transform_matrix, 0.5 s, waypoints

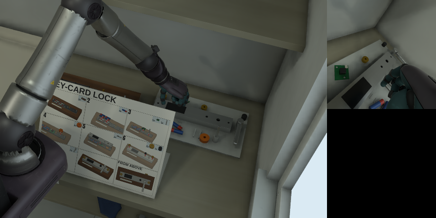R 595 -216 898, 0 0 -100, 44 -90 0, 39, tips 15 10 125, 15 83 125, 6 44 74, -10 40 66, -21 39 60. Base. Camera -358 -563 1938, 63 26 -73, 46 -88 9
matrix: 0.896 0.444 0.002 0.595 0.444 -0.896 0.003 -0.216 0.003 -0.002 -1.000 0.898; gripper: 0.039; thumb: 0.015 0.010 0.125; index: 0.015 0.083 0.125; middle: 0.006 0.044 0.074; ring: -0.010 0.040 0.066; little: -0.021 0.039 0.060
base: 0.000 0.000 0.000

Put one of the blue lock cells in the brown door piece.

matrix: 0.982 0.188 -0.004 0.589 0.188 -0.982 -0.002 -0.253 -0.004 0.001 -1.000 0.868; gripper: 0.038; index: 0.015 0.083 0.126
